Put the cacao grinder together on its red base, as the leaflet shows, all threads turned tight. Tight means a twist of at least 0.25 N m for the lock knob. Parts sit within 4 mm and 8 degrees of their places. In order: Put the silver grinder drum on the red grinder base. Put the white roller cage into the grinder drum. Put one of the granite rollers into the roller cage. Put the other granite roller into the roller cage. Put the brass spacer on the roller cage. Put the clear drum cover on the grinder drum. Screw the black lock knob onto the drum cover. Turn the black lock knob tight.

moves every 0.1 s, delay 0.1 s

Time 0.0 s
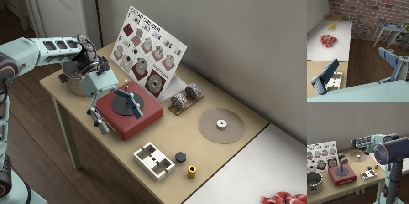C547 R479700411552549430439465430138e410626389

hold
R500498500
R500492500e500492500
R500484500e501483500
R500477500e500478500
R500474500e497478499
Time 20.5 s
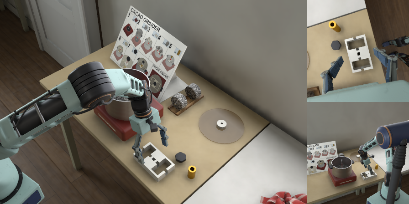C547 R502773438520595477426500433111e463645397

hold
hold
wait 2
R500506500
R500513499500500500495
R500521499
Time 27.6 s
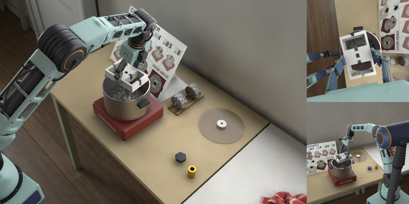C547 R476724498477595521567500574089e444630414

R497503504500507500500e497498501
R498501502
R500499501
hold
hold
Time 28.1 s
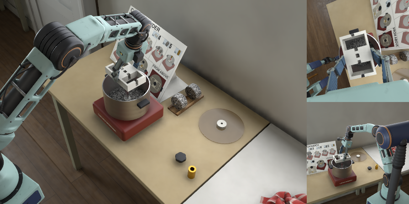C547 R475725500480595524576500565089e443629415

hold
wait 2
R500502499501500499500
R500506499502501498500
R499511499
R499516500
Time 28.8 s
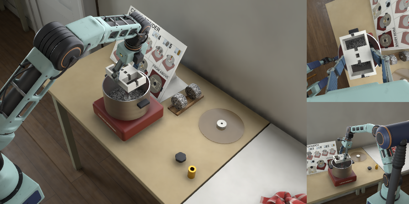C547 R475726500481595525576498565089e443628414

R500520500
R500521500
R500522499
R500524499
R500527500
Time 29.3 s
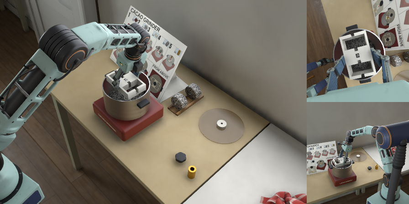C547 R475737500481595525576498565089e445632416

R499529500
R500524499
R500519499
R500514499
R499510500
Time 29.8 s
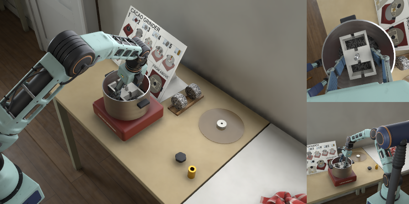C547 R475751500482595525576497565089e448638419

R499505500
hold
hold
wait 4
R500501499500500500510
R500501499500500500509
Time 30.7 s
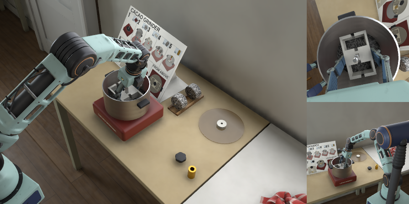C547 R475754500482595525576497565089e449640420

R500500500
hold
hold
hold
R500495500
R500489500
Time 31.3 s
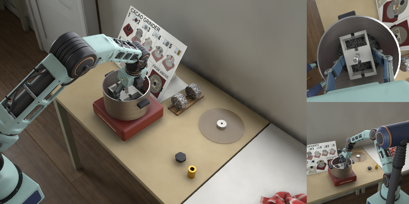C547 R475754500482595525576497565098e449640420

R500480500e498491493
R500472500
R501464500
R500459500
R500462500
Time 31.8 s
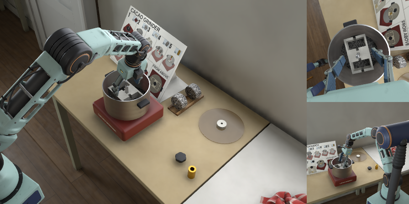C547 R475742500482595526576497565098e446634416

R501468500
R501477501
R500486500
R500494500
R500498500
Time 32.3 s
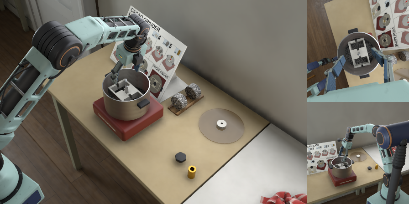C547 R475727500482595526576497565098e442628414

hold
hold
B503498500
B511493500
B522487500
B533480500
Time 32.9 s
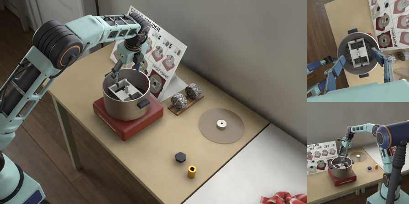C547 R477726500482595526576497565098e444628415

B542474500
B549470500
B553468500
B553468500
B549470500
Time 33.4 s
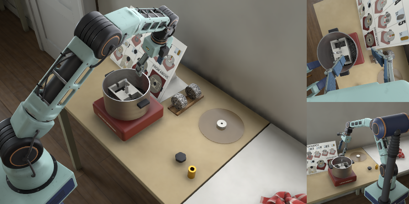C547 R502726512482595526576497565098e469628426

B544473500
B536478500
B527484500
B515490500
hold
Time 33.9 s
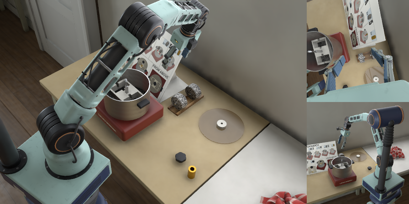C547 R526726522481595525576498565098e493628436

hold
hold
hold
hold
hold
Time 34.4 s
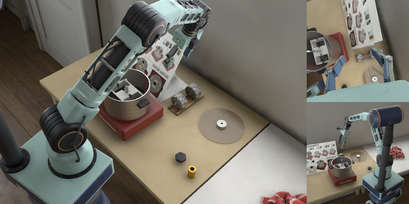C547 R527726522482595525576497565098e494628436

hold
R503504501500500500497
R507510502501500501489
R513518503502499502500
R519524504502499503484
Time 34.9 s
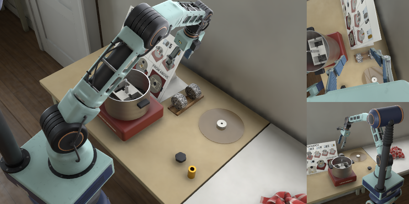C547 R529729523481595526576498565088e496630437

R523530506503499504500
R526534506503499504485
R527536506504499504500
R527536507504499503488
R525533506503499503500
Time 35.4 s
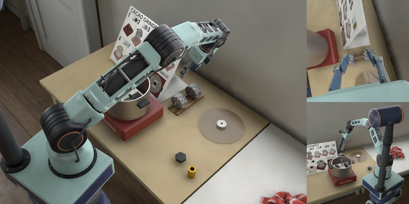C547 R543747526473591531575500567065e507649441

R520527505503499503495
R515519504
R510512503501500500500
R504505502501500500500
hold
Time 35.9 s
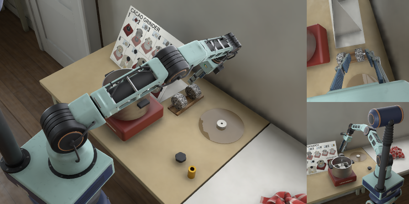C547 R551758528469589533573501568056e513670446

hold
R500500500
hold
hold
hold
R501507499
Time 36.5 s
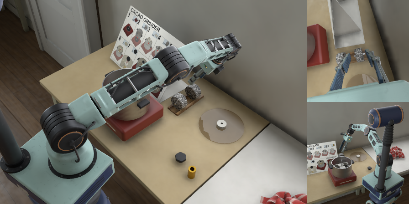C547 R551758528469589534574500568056e513670446

R501515499500500500495
R501523499
R501526499500501500491
R501523499
R500516500
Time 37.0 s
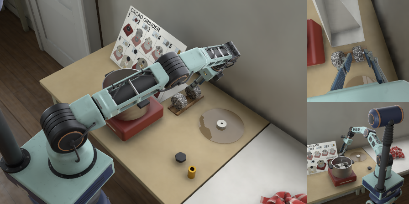C547 R552768527469589534574501567047e513676446

R500508501
R500502501
hold
R500500500500500500460
R500500500500500500460
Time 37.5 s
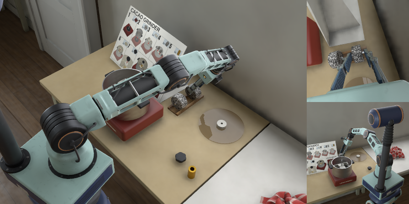C547 R552771527469589534574500567047e514679447

R500500500500500500460
R500500500500500500464
hold
hold
hold
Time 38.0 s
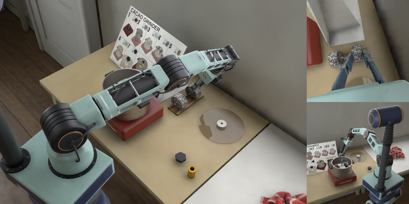C547 R552771527469589534574500567035e514679447

hold
R500493500
R500485500
R501470501
R500458500
R500450499500499500500
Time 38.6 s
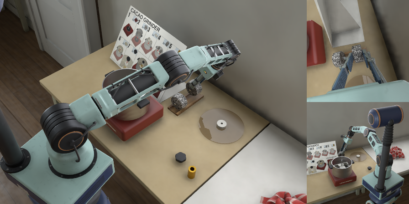C547 R552763527469589534574500567035e513674446

R498447498500498500500e497472493
R494447499500496500500
R489448498501494500500
R481450497501491501500
R476453495500487501500
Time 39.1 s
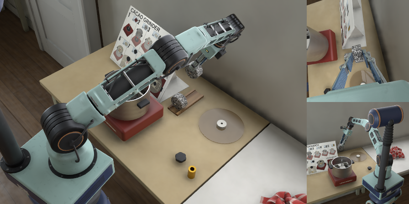C547 R548735527468589532569500572035e511658443

R470460494500484500500
R467469494500482500500
R465478493500482501500
R466486493500482501500
R466491493500481501500
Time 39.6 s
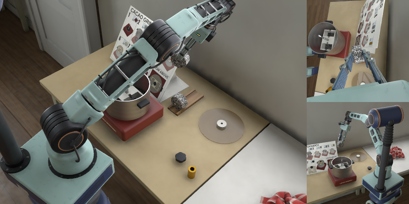C547 R531718523460589520544500590035e505645442

R467493493500481501500
R466495493500482501500
R466495493500482501500e494491500
R466495493500482501500
R467495493500482501500
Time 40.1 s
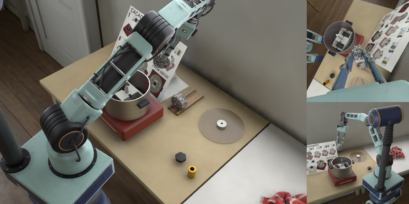C547 R513715520455589505510500599035e500639443

R466495493500482501500
R466495493500482500500
R466495493500481500500
R467495493500482501500
R468496493500482501500
